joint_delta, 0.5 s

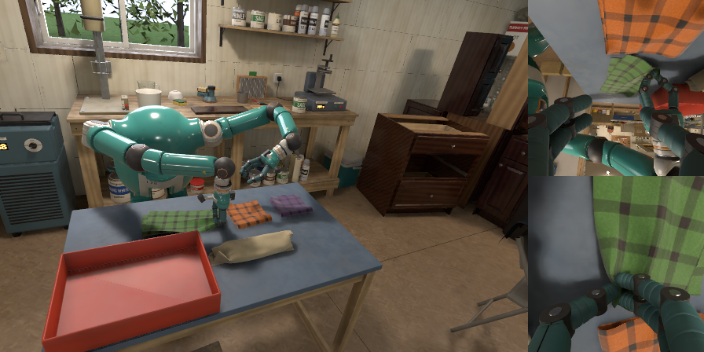R joints 129 6 -72 40 95 -97 -116, 536 156 28, -9 0 -100, -99 4 9, 0, tips 0 -5 142, 12 7 145, -12 7 145. L joints 72 117 -46 105 -15 71 2, 432 296 146, 1 -81 -59, 100 2 -1, 52, tips 0 35 145, 12 -34 147, -12 -34 147. Torso joints 320. Base. Camera 1376 -113 689, -79 40 -46, 40 91 11

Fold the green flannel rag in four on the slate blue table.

R532554500587540507537500t500515492i500487494m500486494 L504486510497495495512504t500502500i500498500m500498500 T495
